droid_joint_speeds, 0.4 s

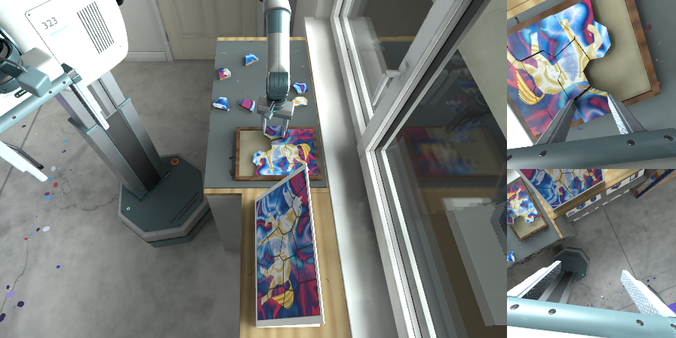R joints 130 50 -99 118 -57 98 -112, 458 -252 561, 0 0 -100, 0 -100 0, 128. L joints 75 50 -109 99 -107 62 -13, 555 328 55, 0 0 -100, -93 -37 0, 69. Torso joints 934. Base. Camera 905 -302 1004, -29 40 -87, 81 58 0

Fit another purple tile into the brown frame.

[0.00, 0.00, 0.00, 0.00, 0.00, 0.00, 0.00, 0.00, -0.01, -0.01, 0.00, -0.03, 0.01, -0.01, -0.04, 0.54, 0.000, 0.000, 0.000, 0.000]
